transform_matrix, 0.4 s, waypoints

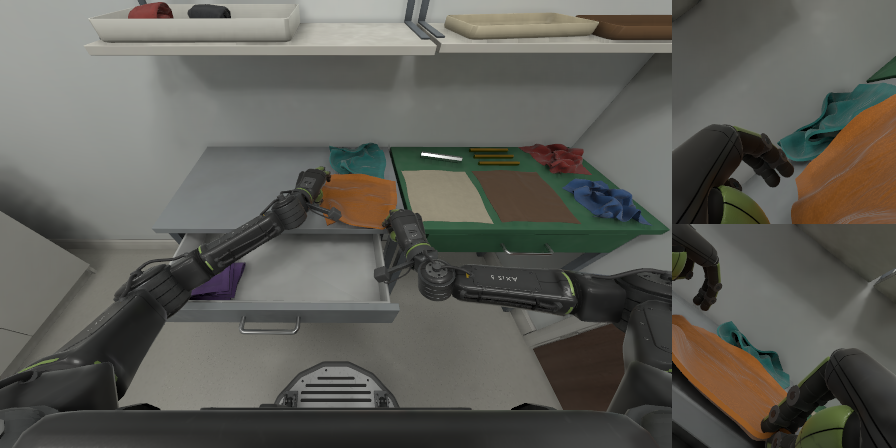R 502 -148 797, 66 12 -74, 73 12 67, 0, tips 13 40 125, 24 49 125, 6 52 126, -10 43 56, -22 42 51. L 640 40 807, 57 -15 -81, -78 22 -59, 55, tips 15 -12 125, 24 -82 125, 6 -82 125, -10 -40 66, -22 -39 59. Base. Head 0 50. Camera 99 -1 1281, 64 0 -77, 0 -100 0
right matrix: -0.168 0.730 0.662 0.502 0.986 0.122 0.115 -0.148 0.003 0.672 -0.740 0.797; gripper: 0.000; thumb: 0.013 0.040 0.125; index: 0.024 0.049 0.125; middle: 0.006 0.052 0.126; ring: -0.010 0.043 0.056; little: -0.022 0.042 0.051
left matrix: -0.263 -0.778 0.570 0.640 -0.965 0.216 -0.151 0.040 -0.006 -0.589 -0.808 0.807; gripper: 0.055; thumb: 0.015 -0.012 0.125; index: 0.024 -0.082 0.125; middle: 0.006 -0.082 0.125; ring: -0.010 -0.040 0.066; little: -0.022 -0.039 0.059
base: 0.000 0.000 0.000
head: 0.000 0.870

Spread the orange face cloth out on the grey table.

right matrix: -0.215 0.720 0.660 0.502 0.976 0.156 0.149 -0.148 0.004 0.676 -0.737 0.797; thumb: 0.017 0.058 0.119; index: 0.022 0.041 0.122; middle: 0.006 0.043 0.122
left matrix: -0.262 -0.780 0.568 0.633 -0.965 0.216 -0.147 0.056 -0.008 -0.587 -0.809 0.803; gripper: 0.064; thumb: 0.013 -0.004 0.124; little: -0.021 -0.040 0.058
